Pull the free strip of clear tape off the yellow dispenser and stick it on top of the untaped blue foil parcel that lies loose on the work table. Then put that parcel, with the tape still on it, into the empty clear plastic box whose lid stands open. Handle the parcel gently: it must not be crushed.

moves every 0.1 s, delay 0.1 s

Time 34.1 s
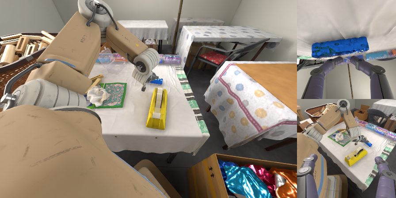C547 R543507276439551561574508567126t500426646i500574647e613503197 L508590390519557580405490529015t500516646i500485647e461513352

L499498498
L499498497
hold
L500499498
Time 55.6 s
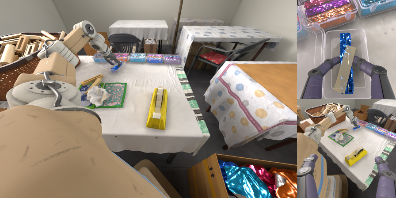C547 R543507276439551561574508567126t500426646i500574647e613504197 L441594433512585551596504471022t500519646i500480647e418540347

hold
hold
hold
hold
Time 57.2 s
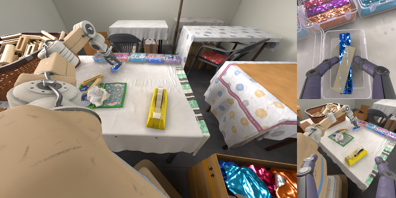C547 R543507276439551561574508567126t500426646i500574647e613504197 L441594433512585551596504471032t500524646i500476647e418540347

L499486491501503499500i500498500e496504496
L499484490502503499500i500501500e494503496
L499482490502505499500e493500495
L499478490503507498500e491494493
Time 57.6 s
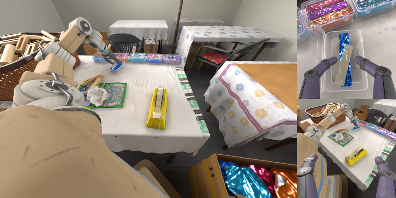C547 R543507276439551561574508567126t500426646i500574647e613504197 L441589431515584552594504467039t500527646i500472647e415541345

L501477489503507498500i500501500e489493492
Re500501502 L502478488503507498500e490496493
Re500500502 L503479488503507498500e494502495
L503482489503507498500e496503497
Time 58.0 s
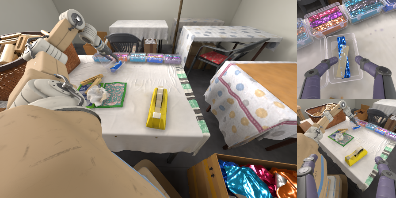C547 R543506276439551561574508567126t500426646i500574647e613503197 L441580427521581554591503459037t500527646i500473647e411537342

L503485490503506499500e495502496
L503486491503504499500e494498496
L504486491502504499500e493495496
Re500501501 L504486491502504498500e494494495
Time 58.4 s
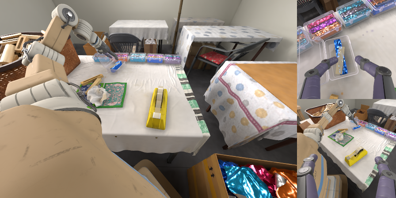C547 R543506276439551561574508567126t500426646i500574647e613503197 L443574423528579555587504451037t500527646i500473647e408539340

Re499502503 L505487491502505499500e494494495
Re499500502 L505485491502505499500e495493495
L505485491502505499500e495494496
Re500499500 L505486490502504499500e495494495
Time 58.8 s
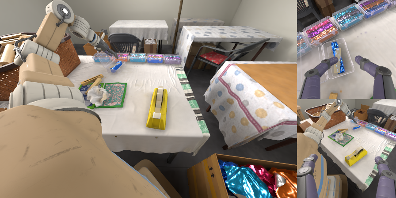C547 R543507276439551561574508567126t500426646i500574647e613504198 L445570421532577555584504446037t500527646i500473647e406537338

L505486490502504498500e495496495
Re499500501 L504489490502504499500e495498495
L502491494502503499500
hold
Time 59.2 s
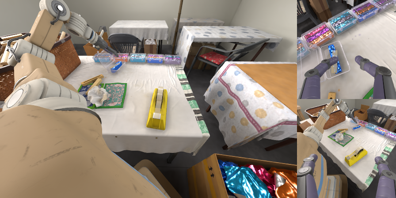C547 R544507276439551561574508567126t500426646i500574647e614504198 L447566417537575556581504441037t500527646i500473647e404536336

hold
hold
hold
hold
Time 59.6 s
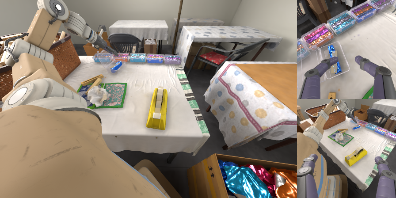C547 R544507276439551561574508567126t500426646i500574647e613504198 L447565417537574555580504440037t500527646i500473647e403536335

hold
hold
hold
hold
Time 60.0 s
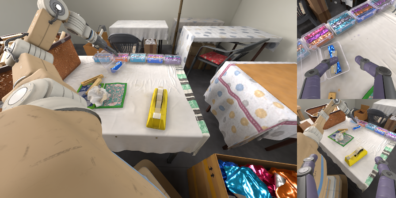C547 R544507276439551561574508567126t500426646i500574647e614504198 L447565417537574555580504440037t500527646i500473647e403536335

hold
hold
hold
hold
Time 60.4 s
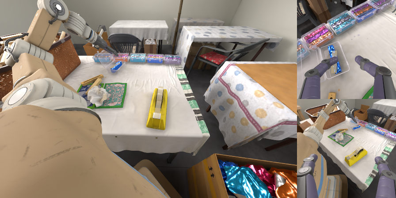C547 R544507276439551561574508567126t500426646i500574647e614504198 L447565417537574555580504440037t500527646i500473647e403536335

hold
hold
hold
hold
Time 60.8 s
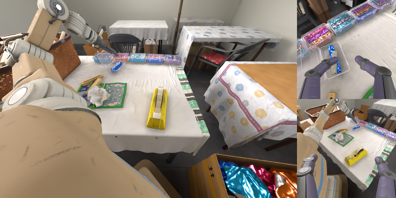C547 R544507276439551561574508567126t500426646i500574647e614504198 L447565417537574555580504440037t500527646i500473647e403536335

done
